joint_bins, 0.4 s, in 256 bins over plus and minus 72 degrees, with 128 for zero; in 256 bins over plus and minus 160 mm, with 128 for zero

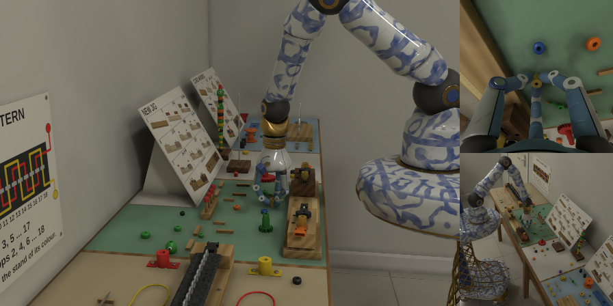R joints -18 45 -33 122 54 28 -10, 434 -67 19, 1 0 -100, 69 -72 1, 12, tips 0 -14 145, 13 7 145, -12 6 145. Torso joints 567. Base. Camera 349 1173 503, 15 -95 -27, -99 -16 -1

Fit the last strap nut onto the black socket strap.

119 118 117 130 116 136 138 0 128 128 128 128 128 128 128 128 128 128 128 128 128
